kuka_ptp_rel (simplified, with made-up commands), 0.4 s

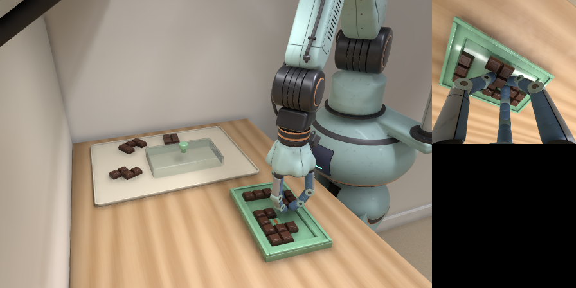R joints -33 28 122 -2 26 -51, 332 230 48, -2 2 -100, 8 100 2, 18, tips 0 -25 148, 10 9 147, -10 9 148. Torso joints 310. Base. Camera 670 684 484, -32 -82 -48, -94 35 2

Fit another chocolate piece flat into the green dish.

PTP_REL {A1 0.04, A2 0.58, A3 -0.18, A4 -0.01, A5 -0.40, A6 0.41}
GRIP(3.2)
